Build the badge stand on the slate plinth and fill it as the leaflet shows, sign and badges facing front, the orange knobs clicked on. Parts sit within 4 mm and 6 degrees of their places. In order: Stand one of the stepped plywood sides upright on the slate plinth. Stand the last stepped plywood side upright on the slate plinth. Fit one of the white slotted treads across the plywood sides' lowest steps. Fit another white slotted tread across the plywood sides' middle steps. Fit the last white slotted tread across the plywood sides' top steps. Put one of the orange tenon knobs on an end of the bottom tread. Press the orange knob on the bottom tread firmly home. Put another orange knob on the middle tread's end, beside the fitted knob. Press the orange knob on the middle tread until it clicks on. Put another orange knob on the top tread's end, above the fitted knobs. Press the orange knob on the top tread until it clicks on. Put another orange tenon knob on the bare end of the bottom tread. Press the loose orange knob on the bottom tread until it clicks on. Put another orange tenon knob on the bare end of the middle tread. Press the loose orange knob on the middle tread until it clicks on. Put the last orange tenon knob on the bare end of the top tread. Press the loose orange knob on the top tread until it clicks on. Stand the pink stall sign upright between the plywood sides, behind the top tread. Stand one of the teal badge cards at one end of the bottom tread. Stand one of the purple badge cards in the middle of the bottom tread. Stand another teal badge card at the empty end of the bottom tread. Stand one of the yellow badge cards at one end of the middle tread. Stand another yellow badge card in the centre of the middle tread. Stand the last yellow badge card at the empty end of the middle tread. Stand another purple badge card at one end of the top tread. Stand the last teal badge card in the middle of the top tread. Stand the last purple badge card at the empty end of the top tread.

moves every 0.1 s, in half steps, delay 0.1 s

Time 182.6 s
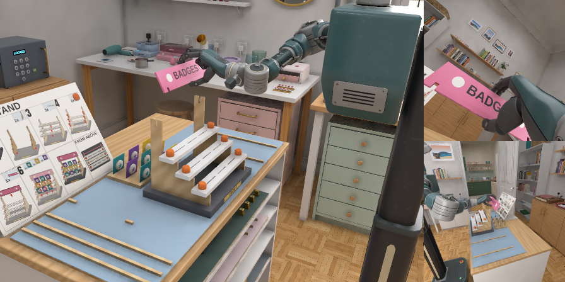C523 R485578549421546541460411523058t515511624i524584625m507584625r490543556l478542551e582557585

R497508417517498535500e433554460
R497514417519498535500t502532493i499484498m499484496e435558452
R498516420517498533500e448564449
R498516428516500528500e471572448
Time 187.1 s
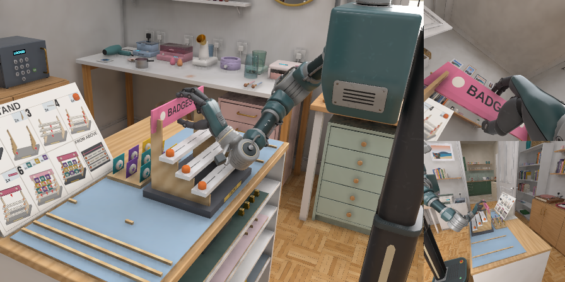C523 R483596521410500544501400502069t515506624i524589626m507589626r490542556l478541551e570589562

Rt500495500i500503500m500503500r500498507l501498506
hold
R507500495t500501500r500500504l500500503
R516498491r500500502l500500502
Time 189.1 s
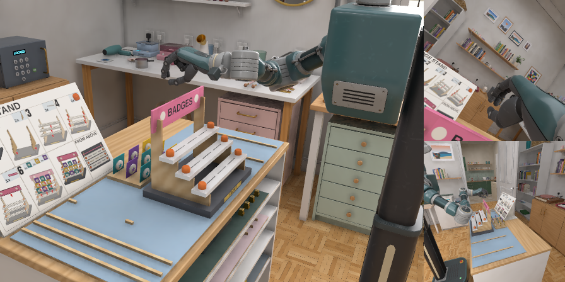C523 R471574517441575529433434534010t515534623i523560625m506559624r490540565l479540559e557578564

R431536515483500467500t500497501e470486487
R431548515483500467500i501503501r500500501
R433558515483500467500
R438568512483500467500
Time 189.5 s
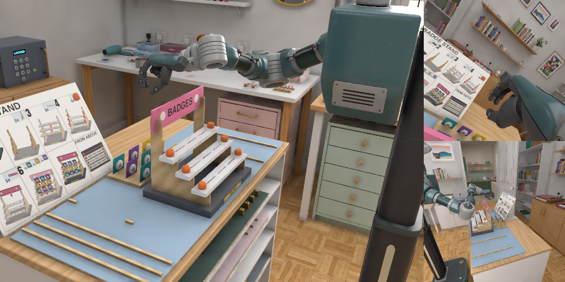C523 R456584520462591519419458541015t515532624i524562625m506562625r490540566l478539559e550576559

R440574511483500465500
R442580509483500465500
R444582510483500467500e463490463
R444586510483500467500
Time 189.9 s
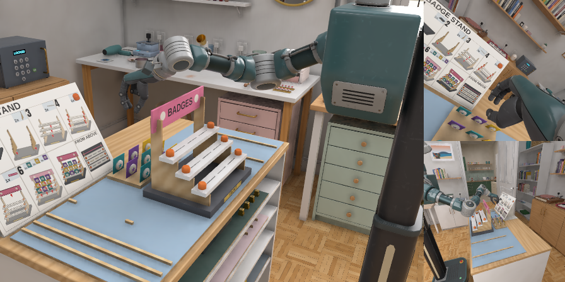C523 R444601522487599506412486545016t515531624i524562625m506562625r490540566l478539559e543575552

R449586509485500468500
R453588508486500470500
R462586506489500475500
R481582502493500484500
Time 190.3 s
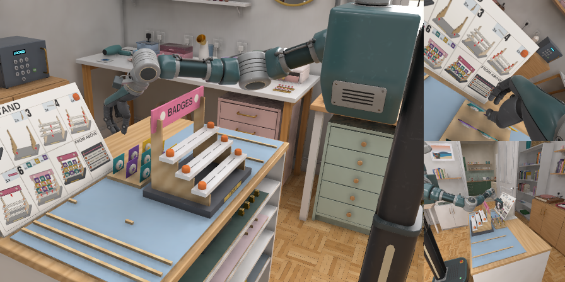C523 R434620524510599495411512545016t515531624i524562625m506562625r490540566l478539559e533571538

R496568499498502491500e483496465
R504548499e491496486
R504524501e497496495
R504512499
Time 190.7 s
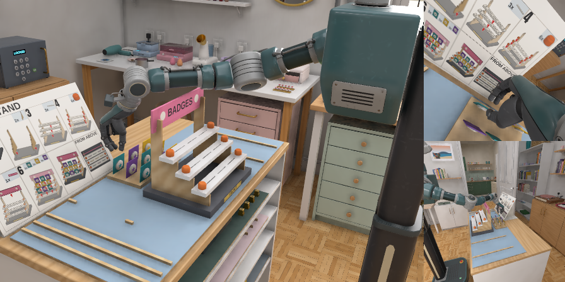C523 R434631524514599493412516545016t515531624i524562625m506562625r490540566l478539559e531571534

hold
hold
hold
hold
Re494482507
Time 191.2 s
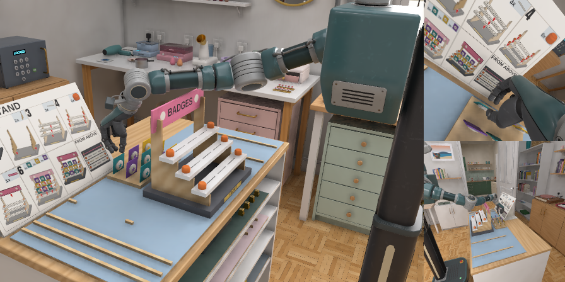C523 R434631524514599494412515545016t515531624i524562625m506562625r490540566l478539559e531571534

Re491468514
R500496500e489460512
Re490466506
Re489466504
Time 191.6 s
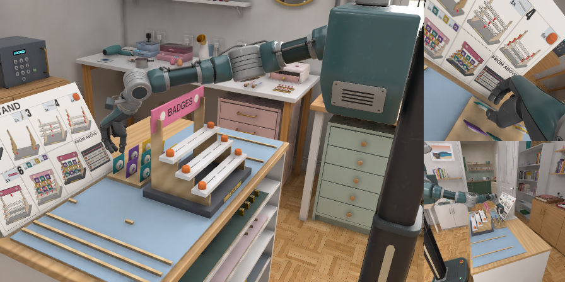C523 R434631524514599494412515545016t515531624i524562625m506562625r490540566l478539559e529564538

Re489466502
Re490464500
Re488464497
R501496496e491466494
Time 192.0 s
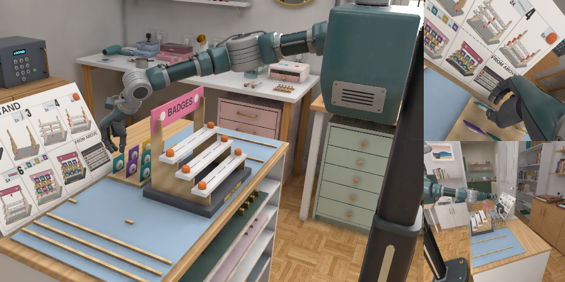C523 R434632524514599494412516545016t515531624i524562625m506562625r490540566l478539559e527556539

Re490468490
Re491468488
R502498498500500502500
hold
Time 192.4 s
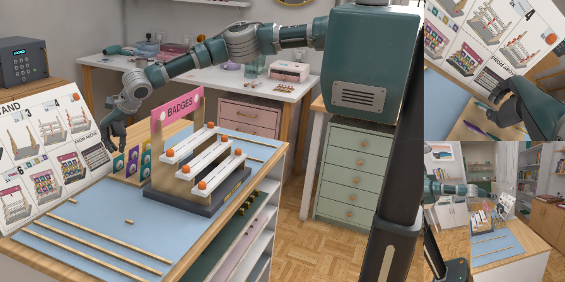C523 R434631524514599494412515545016t515531624i524562625m506562625r490540566l478539559e525550538

R502498498
hold
hold
R503506497
R505512497
